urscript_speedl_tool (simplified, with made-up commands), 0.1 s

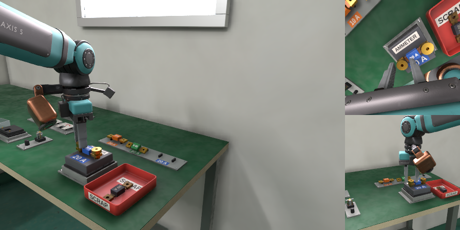R -244 272 586, 0 100 0, 56 0 -83, 34. Camera 359, 1 31 95, 100 -4 0

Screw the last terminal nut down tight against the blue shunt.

speedl(in_tool([-0.005, 0.001, -0.003, 0.01, 0.00, -0.79]), a=5)
rq_move(176)
